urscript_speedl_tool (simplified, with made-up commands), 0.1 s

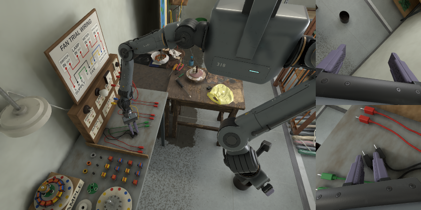R -196 1018 636, 31 71 -63, -90 0 -43, 23. L 322 653 205, 52 85 2, 39 -22 -89, 94. Camera 1040, -3 76 65, 100 4 0

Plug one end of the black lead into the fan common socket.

right: speedl(in_tool([0.000, 0.000, 0.000, 0.00, 0.00, 0.00]), a=5)
right: rq_move(255)
left: speedl(in_tool([0.000, 0.000, 0.000, 0.00, 0.00, 0.00]), a=5)
left: rq_move(0)
